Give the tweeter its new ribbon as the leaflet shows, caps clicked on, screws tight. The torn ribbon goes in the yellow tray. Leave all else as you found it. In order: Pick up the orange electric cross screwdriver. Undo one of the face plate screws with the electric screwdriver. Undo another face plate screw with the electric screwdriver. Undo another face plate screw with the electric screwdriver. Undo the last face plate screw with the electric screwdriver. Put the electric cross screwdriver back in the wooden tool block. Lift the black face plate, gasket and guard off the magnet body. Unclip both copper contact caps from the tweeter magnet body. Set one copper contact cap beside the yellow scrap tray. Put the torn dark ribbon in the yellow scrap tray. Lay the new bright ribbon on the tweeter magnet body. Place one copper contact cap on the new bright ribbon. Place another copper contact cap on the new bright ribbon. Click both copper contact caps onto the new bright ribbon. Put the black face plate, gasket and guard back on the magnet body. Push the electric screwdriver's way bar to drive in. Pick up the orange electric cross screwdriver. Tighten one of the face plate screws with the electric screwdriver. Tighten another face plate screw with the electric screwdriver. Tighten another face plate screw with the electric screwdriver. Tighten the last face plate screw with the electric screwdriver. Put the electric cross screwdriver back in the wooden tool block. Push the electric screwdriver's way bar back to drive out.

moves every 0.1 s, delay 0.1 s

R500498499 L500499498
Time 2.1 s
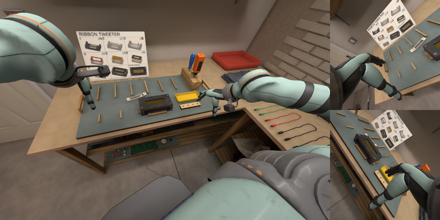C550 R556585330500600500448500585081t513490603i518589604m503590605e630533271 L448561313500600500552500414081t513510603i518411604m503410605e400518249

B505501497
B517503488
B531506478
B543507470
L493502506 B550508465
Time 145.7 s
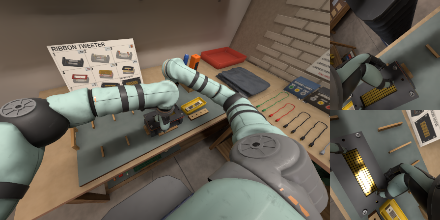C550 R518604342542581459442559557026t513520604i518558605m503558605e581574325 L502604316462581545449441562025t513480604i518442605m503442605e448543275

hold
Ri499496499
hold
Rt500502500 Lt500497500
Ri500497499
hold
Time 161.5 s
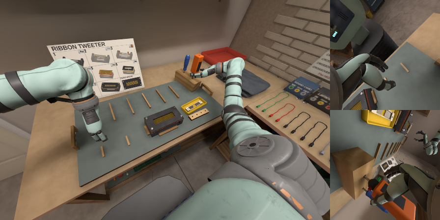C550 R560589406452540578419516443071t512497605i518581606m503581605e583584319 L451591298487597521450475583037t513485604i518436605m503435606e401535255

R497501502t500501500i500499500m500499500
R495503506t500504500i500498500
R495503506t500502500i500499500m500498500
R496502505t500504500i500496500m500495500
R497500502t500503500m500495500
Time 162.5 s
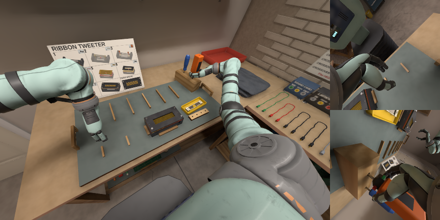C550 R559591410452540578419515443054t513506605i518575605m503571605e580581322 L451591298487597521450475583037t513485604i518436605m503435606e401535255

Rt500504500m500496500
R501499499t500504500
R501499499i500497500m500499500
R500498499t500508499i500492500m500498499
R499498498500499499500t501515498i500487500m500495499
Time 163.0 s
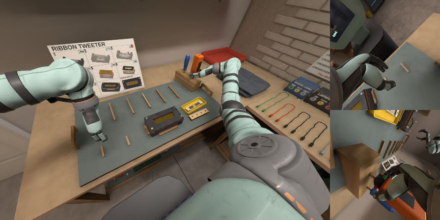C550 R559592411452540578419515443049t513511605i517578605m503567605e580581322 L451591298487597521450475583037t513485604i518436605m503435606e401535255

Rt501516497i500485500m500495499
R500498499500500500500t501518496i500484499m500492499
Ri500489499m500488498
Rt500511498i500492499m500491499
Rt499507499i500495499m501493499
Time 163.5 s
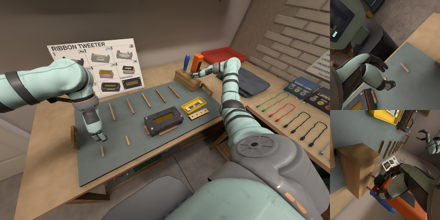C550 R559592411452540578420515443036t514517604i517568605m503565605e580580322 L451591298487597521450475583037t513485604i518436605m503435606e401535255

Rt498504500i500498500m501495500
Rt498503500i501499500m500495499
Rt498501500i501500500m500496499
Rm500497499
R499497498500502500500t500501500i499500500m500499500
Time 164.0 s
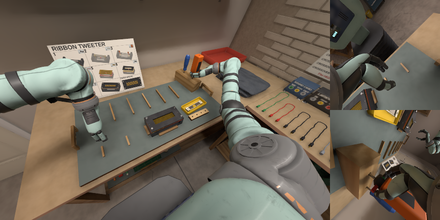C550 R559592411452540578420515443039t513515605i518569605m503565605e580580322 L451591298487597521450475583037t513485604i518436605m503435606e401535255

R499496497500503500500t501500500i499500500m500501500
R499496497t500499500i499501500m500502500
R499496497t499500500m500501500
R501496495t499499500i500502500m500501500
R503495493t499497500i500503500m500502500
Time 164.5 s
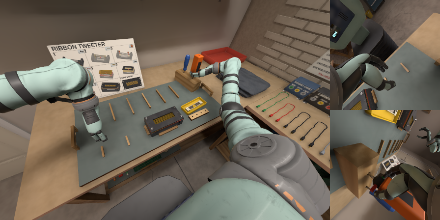C550 R559591410454540579418515445042t514514605i517570605m503567606e581583320 L451591298487597521450475583037t513485604i518436605m503435606e401535255

R505492488499502500500t500490500i500508500m500508500
R507489483497505501500t499487500i501511500m500511500e506512489
R504490484493508503500i501507500
R499492489490511504500i501502500
R497494492488513504500i500499500
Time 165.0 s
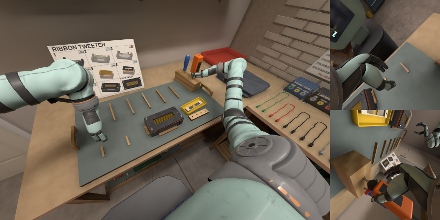C550 R561588404463547580411508454065t513501605i518580605m503578606e584589315 L451591298487597521450475583037t513485604i518436605m503435606e401535255

R497495493488514504500
R497495493488514504500i500499500
R498494493488513504500
R498494493489513503500
R497494493489513503500
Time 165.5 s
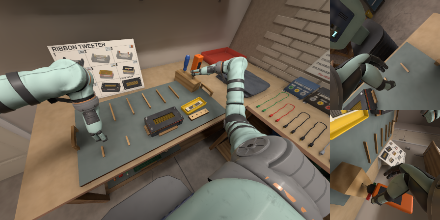C550 R561586400480563575402494479066t513500605i518579605m503579606e587592311 L451591298487597521450476583037t513485604i518436605m503435606e401535255

R497494493488514504500
R498494494488514504500e501501499
R498494494489513504500
R497494494489513504500
R497494494488513504500
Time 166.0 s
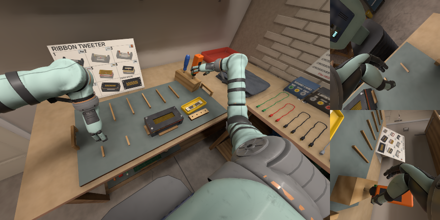C550 R560584397493578562401485508066t513500605i518579605m503579606e589591310 L451591298487597521450476583037t513485604i518436605m503435606e401535255

R497494495488514504500
R495493498489514503500
R494492502489513503500
R492492505488513504500
R491492506488514504500e492488514
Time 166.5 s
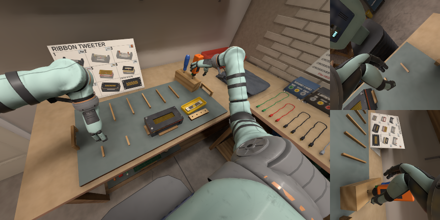C550 R557582397502590543409484537066t513500605i518579605m503579606e591586313 L451591298487597521450475583037t513485604i518436605m503435606e401535255

R491491506489514504500
R491491505489514504500
R492491505489514503500
R492491506489513503500
R492491506489513504500
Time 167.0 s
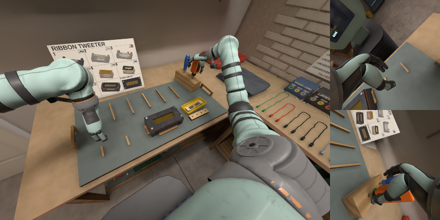C550 R553579400504597523422489561066t513500605i518579605m503579606e588580319 L451591298487597521450475583037t513485604i518436605m503435606e401535255

R492492506489514504500
R493492506489514503500
R495492507490512503500
R504494509493508503500
R514496511497504501500
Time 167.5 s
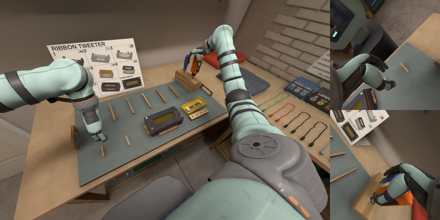C550 R551576405500600501440500580066t513500605i518579605m503579606e582569326 L451591298487597521450475583037t513485604i518436605m503435606e401535255

R519497513499502500500
R519497512
R511497506
hold
R500498498
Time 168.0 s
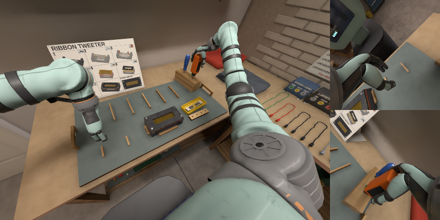C550 R558575410500600499441501581066t513500605i518579605m503579606e581564328 L451591298487597521450475583037t513485604i518436605m503435606e401535254

hold
R500499498t500501500i500497500m500498500
R500503500501501500500t500507500i500495500m500495500
R500506501501502500500t500504500i500495500
R499503500500502500500t500503500i500495500m500495500
R499500499t500503500i500495500m500495500
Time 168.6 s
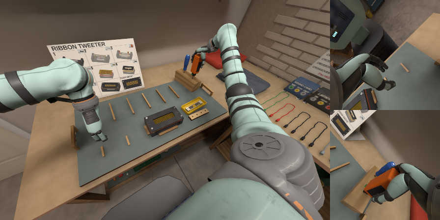C550 R558578411500600500443500582057t513505605i518574605m503574606e581565328 L451591298487597521450475583037t513485604i518436605m503435606e401535255

hold
Rt500503500i500496500m500495500
Rt500503500i500495500m500495500
Rt500503500i500495500m500494500
Rt500503500i500495500m500494500
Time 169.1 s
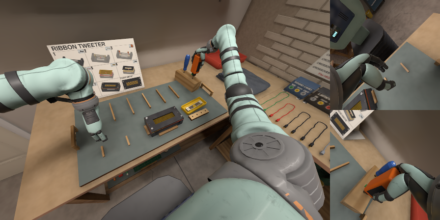C550 R558578411500600500443500582046t513508605i518567605m503567606e581565328 L451591298487597521450475583037t513485604i518436605m503435606e401535255

Rt500504500i500498500m500494500
Rt500500499m500499500
Rt501510499i500493499m500496498
Rt501520496i500486497m500493497
Rt502527494i499482496m500490497
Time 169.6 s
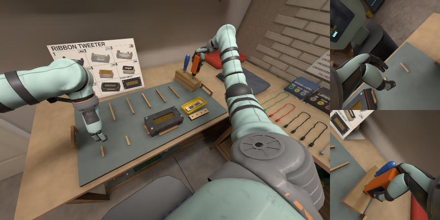C550 R558578411500600500443500582037t513513604i518563605m503563605e581565328 L451591298487597521450476583037t513485604i518436605m503435606e401535255

hold
Rt502527493i499480495m501487497
hold
hold
R500492498
R500485498
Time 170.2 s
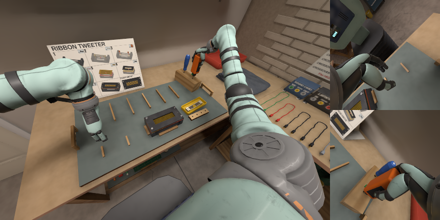C550 R558578411500600500443500582036t513513604i517562605m504562606e581565328 L451591298487597521450476583037t513485604i518436605m503435606e401535254

R500474498
R500464498
R499458498
R499458498
R500464498
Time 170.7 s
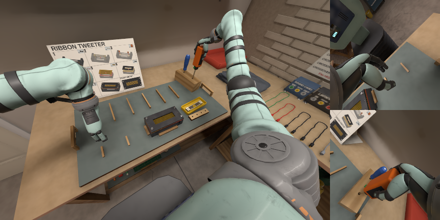C550 R558562412500600500443500582036t513513604i517562605m504562606e578553331 L451591298487597521450475583037t513485604i518436605m503435606e401535254

R498473496t501528492m500489496
R492484484501498500500
R485493471501495500500e507521495
R479497461501494500500
R475497456501493500500
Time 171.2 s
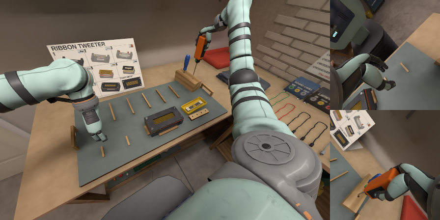C550 R554553404500600501440499580036t513513604i517562605m503562606e581557329 L451591298487597521450476583037t513485604i518436605m503435606e401535254

R475498453500492500500
R475499453499492500500
R476500453499491500500
R476501453499491501500e512509491
R477502453499491501500e510509492
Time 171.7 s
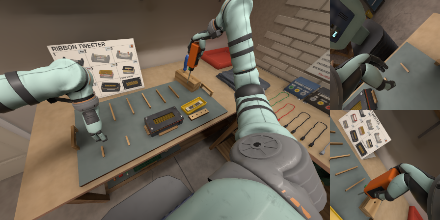C550 R541554380501600504429498570036t513513604i517562605m503562606e590563324 L451591298487597521450476583037t513485604i518436605m503435606e401535255

R478503453499490500500e510506493
R478504452498490500500e509504494
R478504453498490501500
R479503456499491501500
R482504460499492500500
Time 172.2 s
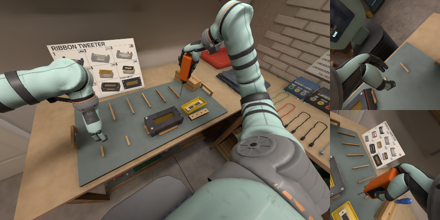C550 R529557355500600504418498557036t513513604i517562605m503562606e596565320 L451591298487597521450476583037t513485604i518436605m503435606e401535255

R489508474499495500500e499509498
R495510487499497501500
R498507495
hold
hold
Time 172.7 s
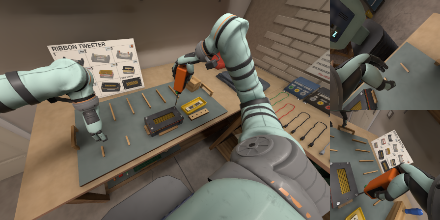C550 R525562346499600503414498551036t513513604i517562605m503562606e595569319 L451591298487597521450476583037t513485604i518436605m503435606e401535255

hold
R498499498499500500500
R497500498
R498501499
R500502499
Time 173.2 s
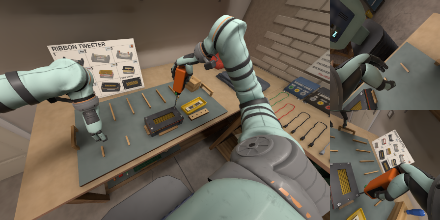C550 R524563346499600502414499551036t513513604i517562605m503562606e595569319 L451591298487597521450475583037t513485604i518436605m503435606e401535255

R500502498
R500501498
R500501498
R499500498
R499499498
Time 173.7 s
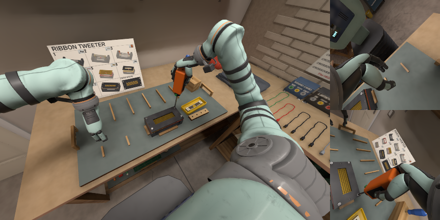C550 R524565346499600502414498551036t513513604i517562605m503562606e595571318 L451591298487597521450475583037t513485604i518436605m503435606e401535255

hold
hold
R500502499
R500504498
R500504498
hold
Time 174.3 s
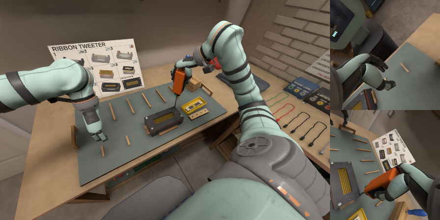C550 R524565346499600502414498551036t512513604i517562605m503562605e595572319 L451591298487597521450475583037t513485604i518436605m503435606e401535255

hold
R500504500
R500504500
hold
hold
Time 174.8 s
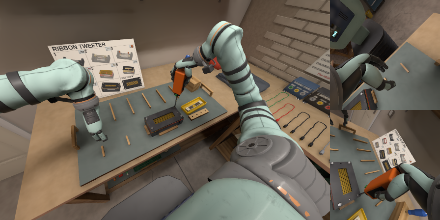C550 R524565347499600502414498551036t512513604i517562605m503562605e595572319 L451591298487597521450475583037t513485604i518436605m503435606e401535256

hold
R500504499
R500504499
hold
R500504500
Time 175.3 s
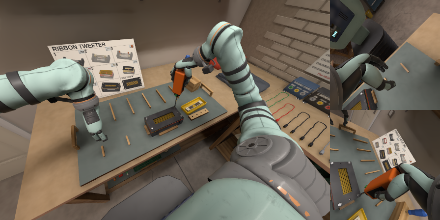C550 R524566346499600502414498551036t512513604i517562605m503562605e595572319 L451591298487597521450475583037t513485604i518436605m503435606e401535255

hold
hold
R501504499
hold
R500504499
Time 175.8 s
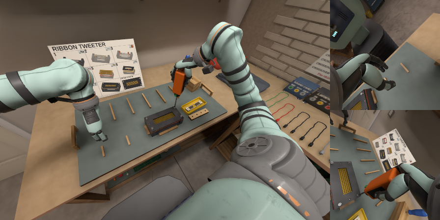C550 R524566346499600502414498551036t512513604i517562605m503562605e595572319 L451591298487597521450475583037t513485604i518436605m503435606e401535255

hold
hold
hold
R500504499
hold
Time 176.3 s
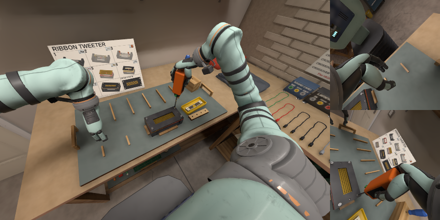C550 R524566346499600502414498551036t512513604i517562605m503562605e595573319 L451591298487597521450475583037t513485604i518436605m503435606e401535255

hold
R500504500
hold
hold
hold
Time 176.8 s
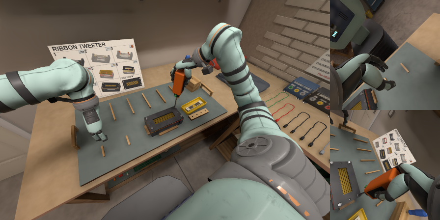C550 R524566347499600502414498551036t512513604i517562605m503562605e595573319 L451591298487597521450475583037t513485604i518436605m503435606e401535255

R500504499
hold
Rt504528493
hold
hold
